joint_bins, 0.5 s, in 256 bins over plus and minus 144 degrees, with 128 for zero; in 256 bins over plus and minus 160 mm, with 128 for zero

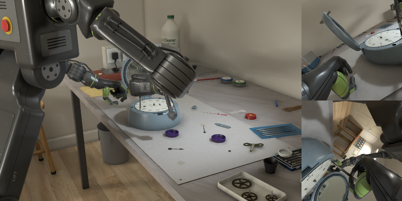R joints 7 60 -42 106 -33 45 -17, 368 -134 152, 71 69 -14, -70 71 -7, 0, tips 18 36 106, 19 52 107, 7 45 63, -10 43 56, -22 42 51. L joints 47 40 -94 98 -12 -25 89, 449 44 25, 16 -34 -93, -83 47 -31, 3, tips 17 -34 107, 18 -60 107, 6 -43 74, -10 -40 66, -21 -39 59. Torso joints 473. Base. Camera -638 -989 554, 74 59 -33, 61 -79 -4

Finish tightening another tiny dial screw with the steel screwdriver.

131 128 127 127 127 132 130 0 128 128 128 128 128 128 128 128 128 128 128 128 128 128 128 128 128 128 128 128 128 128 8 128 128 128 128 128 128 128 128 128 128 128 128 128 128 128 128 128 128 128
